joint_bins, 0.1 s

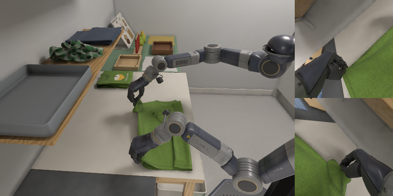R joints 40 82 -88 59 84 -45 -3, 694 -236 897, 9 4 -99, 92 37 10, 0, tips 15 49 121, 23 55 126, 5 55 126, -12 48 121, -27 50 109. L joints -14 39 -4 77 -11 -76 18, 633 77 853, 10 1 -100, -99 -3 -10, 0, tips 11 -49 121, 22 -55 125, 5 -60 126, -12 -51 122, -27 -54 109. Torso joints 522. Base. Camera 545 588 1505, 9 -81 -57, -100 -9 -2

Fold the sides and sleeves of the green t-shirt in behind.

126 127 130 124 131 127 122 0 128 128 128 128 128 128 128 128 128 128 128 128 128 128 128 128 128 128 127 128 129 128 0 128 128 128 128 128 128 128 128 128 128 128 128 128 128 128 128 128 128 128
